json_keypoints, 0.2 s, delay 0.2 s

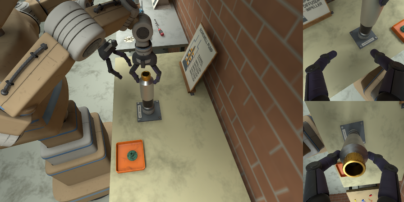R 457 -93 914, -1 -1 -100, 90 -44 0, 54, tips 0 -34 145, 0 36 146. L 389 44 879, 48 -43 -76, -67 -75 1, 76, tips 0 47 145, 0 -46 146. Base. Camera 330 -599 1443, 17 59 -79, 95 -31 -3
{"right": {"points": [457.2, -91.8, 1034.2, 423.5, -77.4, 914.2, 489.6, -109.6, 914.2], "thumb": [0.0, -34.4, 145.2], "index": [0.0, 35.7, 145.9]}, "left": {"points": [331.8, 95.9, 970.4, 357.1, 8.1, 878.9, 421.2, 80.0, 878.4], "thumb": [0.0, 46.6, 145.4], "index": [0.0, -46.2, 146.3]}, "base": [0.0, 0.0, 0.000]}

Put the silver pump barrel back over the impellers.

{"right": {"points": [456.8, -92.1, 1009.5, 429.8, -80.9, 889.5, 482.6, -106.6, 889.5], "thumb": [0.0, 2.4, 131.3], "index": [0.0, -14.6, 122.9]}, "left": {"points": [331.7, 96.0, 970.5, 357.1, 8.4, 878.9, 421.1, 80.1, 878.5], "thumb": [0.0, 46.5, 145.4], "index": [0.0, -46.3, 146.3]}}
